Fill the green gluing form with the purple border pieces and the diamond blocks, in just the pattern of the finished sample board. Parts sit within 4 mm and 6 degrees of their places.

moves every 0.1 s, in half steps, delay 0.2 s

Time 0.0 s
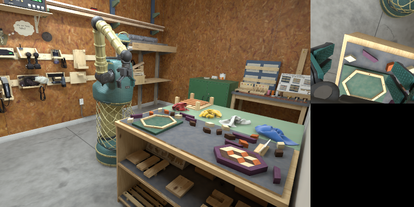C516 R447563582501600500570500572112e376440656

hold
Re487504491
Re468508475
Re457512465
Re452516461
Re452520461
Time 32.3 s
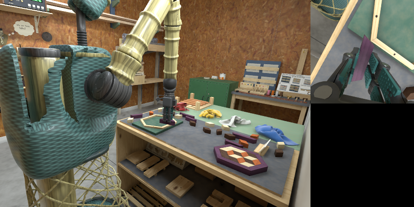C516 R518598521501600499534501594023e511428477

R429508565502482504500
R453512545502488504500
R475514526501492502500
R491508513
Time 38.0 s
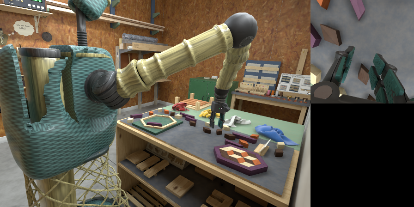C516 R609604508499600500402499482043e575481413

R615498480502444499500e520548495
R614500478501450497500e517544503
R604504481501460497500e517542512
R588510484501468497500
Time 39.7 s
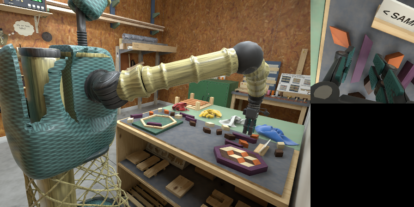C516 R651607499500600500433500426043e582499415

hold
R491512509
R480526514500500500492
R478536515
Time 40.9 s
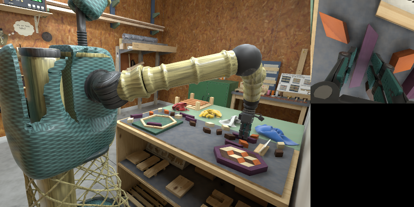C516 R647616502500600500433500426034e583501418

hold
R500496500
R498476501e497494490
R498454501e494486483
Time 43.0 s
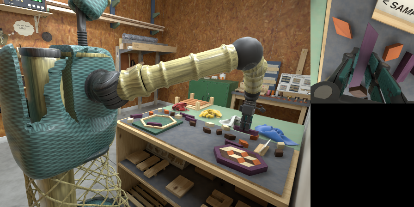C516 R646602503500600500431500427023e580494415

R403486534500526500500e487466495
R389492538498532501500e486462507
R384496540498536501500
R386498540500538500500
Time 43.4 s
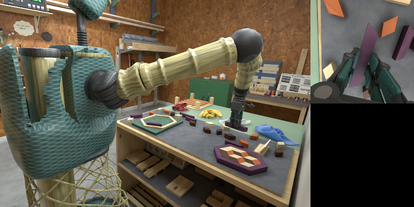C516 R626599510501600500419500441023e577487414

R386498540500542500500
R386500540501544502500e481456538
R387500541501546502500e481458543
R386500540498546501500e477454553
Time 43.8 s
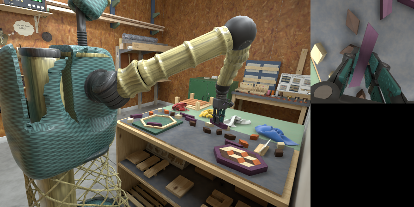C516 R602599518501600500405501468023e573476421

R386498540498546501500
R386498540500548500500
R386498540500546500500e461450572
R387498541501544502500e459454575
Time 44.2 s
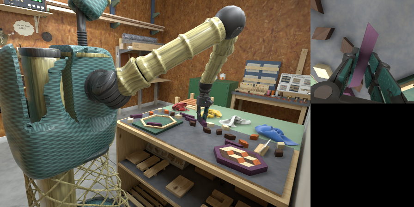C516 R577599527501600500400501504023e566464435

R387500541501544502500e453454583
R385500542500540500500e447454588
R382500541500538500500e441456589
R386500540500534500500e436460589
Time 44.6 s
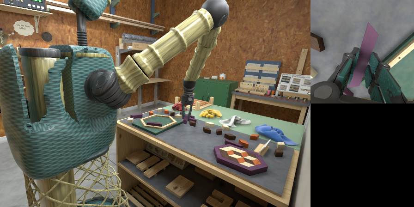C516 R552599536500600499406501535023e555454453

R398504536501528502500e439470581
R414508533503520501500e447480570
R442512522503512501500e466492550
R467514514501508502500e483500535
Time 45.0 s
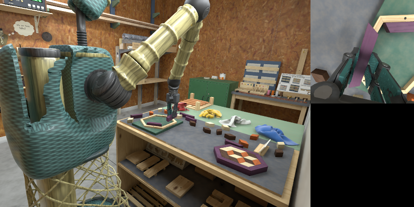C516 R529600544501600500417500555023e542446471

R486510507e495504518
Re500502504
hold
hold
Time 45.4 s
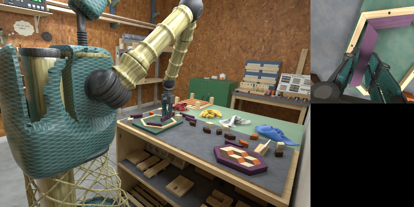C516 R526602545500600500418500557023e539446476

hold
R502500499
R504500498
hold
hold
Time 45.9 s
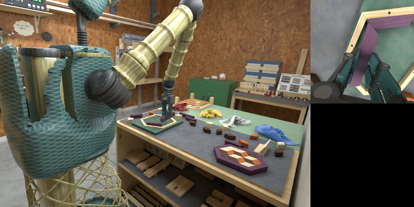C516 R526602545500600500418500557023e539446476

R500500500
hold
R500502500
R497516499
R497532499
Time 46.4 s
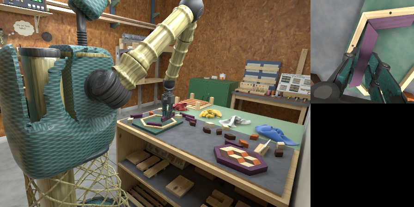C516 R526602545500600500418500557023e540447476

R498540501e498518532
R500536500500502500500e499516530
R502522490499510498500e493504519
R505508482501518497500
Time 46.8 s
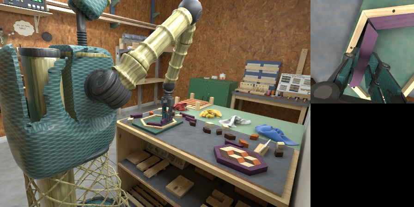C516 R526609545499600500418500557023e539450482

R505502482502518499500
R503502488500512500514
R503504492498506501509
hold
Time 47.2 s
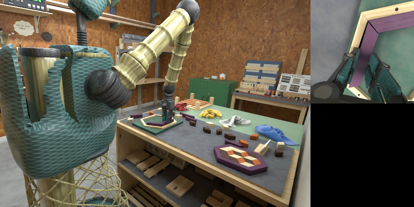C516 R527611541500600500426500567025e537448483

hold
R500496500
R500484500
R500474500
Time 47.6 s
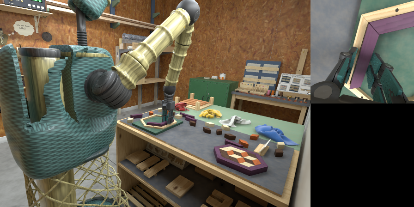C516 R527611541500600500426500567032e537449483

R499480498
hold
hold
hold
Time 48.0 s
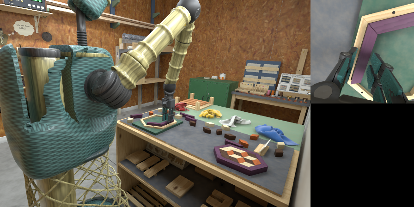C516 R527608541500600500426500567032e537447480

R503490496500504500506
R514482491500506500500
R537480475500514500500e516490455
R562484459500522500500e525492441
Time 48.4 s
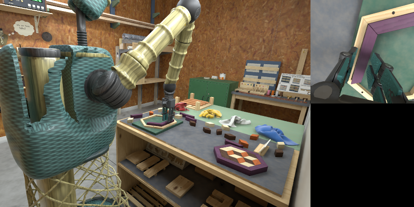C516 R528607541500600500427500569037e537446478

R580490446500532500500e527494436
R591496440500540500500e525496437
R594498437500546500500e522498440
R596498436499550498500e518498445
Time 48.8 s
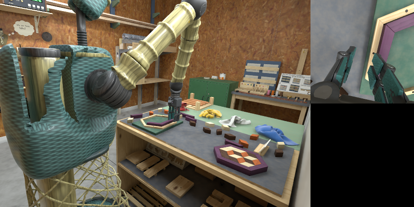C516 R542604531500600500442500581038e543445464

R596498436499556498500e515498448
R596500436499558498500e513500454
R594500437499558498500e511502459
R595498439499558498500e511502463
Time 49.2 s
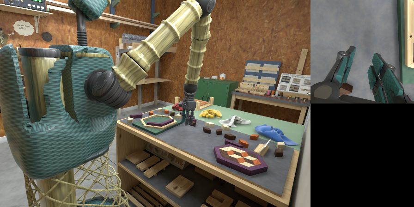C516 R563604517499600500478499597038e548445451

R595498439499558498500e512504465
R595498439499556498500e512508470
R594500437499554498500e513510472
R594500437499552498500e515512471
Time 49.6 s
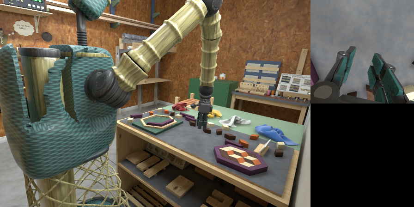C516 R584604503499600500521500598038e551447442

R597500438499550498500e519516471
R595500439499544498500e520520473
R586506443499536498500e522522476
R572510452499528498500
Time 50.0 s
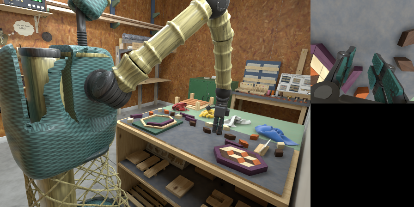C516 R607604487500600500559500581038e555450435

R547514468499518498500
R524516486499508498500
R509510496
R502502499500500500500
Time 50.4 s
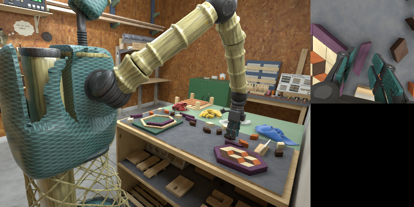C516 R618607480500600500570500571038e559455432

hold
hold
hold
hold
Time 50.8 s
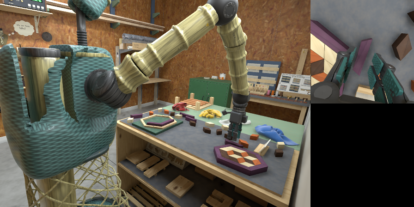C516 R619608479500600500571500571038e560456432

R497498504
R496498506
hold
R497498499
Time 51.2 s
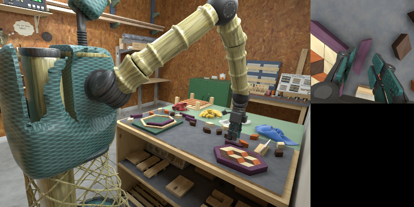C516 R619607480500600500570500571038e560455432

hold
hold
R505514496500502500500
R506526490500502500492
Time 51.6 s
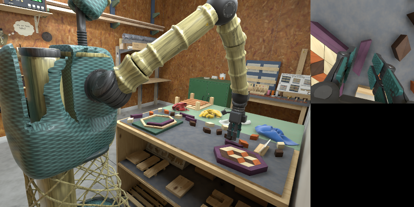C516 R619607480500600500570500571038e560455432

R506534488
R503534492
R501526497
R500514500e506510504
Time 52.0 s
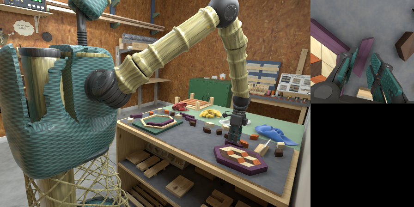C516 R620613478500600500571500570030e563459433

R498506501e503506501
Re502502499
hold
R498498501499500498485
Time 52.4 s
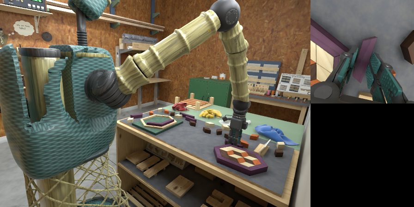C516 R620616478500600500571500570030e564461434

hold
hold
hold
R500496500
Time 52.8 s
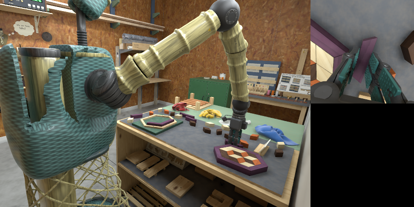C516 R620616478500600500571500570023e563460434

R500478500
R500458500500500500490
R497442499e477472476
R497440499e477472476
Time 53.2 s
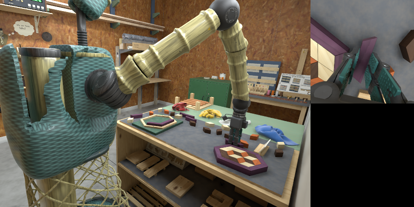C516 R620612477500600500571500570023e562458433

R498462501
hold
hold
hold
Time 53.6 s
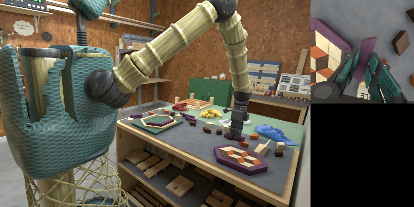C516 R620604478500600500571500570023e558454430

hold
hold
R500498500
hold
